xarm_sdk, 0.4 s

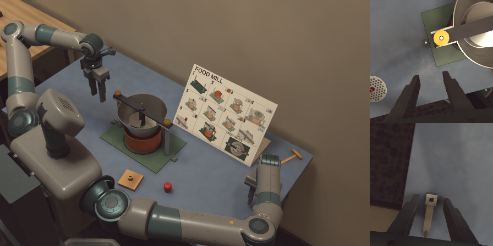R 593 -445 37, 0 0 -100, -19 98 0, 50. L 420 301 227, 0 0 -100, 0 -100 0, 47. Base. Camera -331 -862 1498, 51 46 -73, 70 -72 4
right.set_servo_cartesian([593.0, -444.6, 37.2, -180.0, 0.0, -168.8])
right.set_gripper_position(333)
left.set_servo_cartesian([420.2, 301.1, 227.1, 179.8, 0.0, 0.1])
left.set_gripper_position(314)
base.move(0.0, 0.0, 0.0)

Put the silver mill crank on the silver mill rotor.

right.set_servo_cartesian([593.0, -444.3, 16.0, -179.9, 0.2, -168.8])
left.set_servo_cartesian([420.1, 301.0, 227.2, 179.7, 0.0, 0.1])
base.move(0.0, -0.1, 0.0)
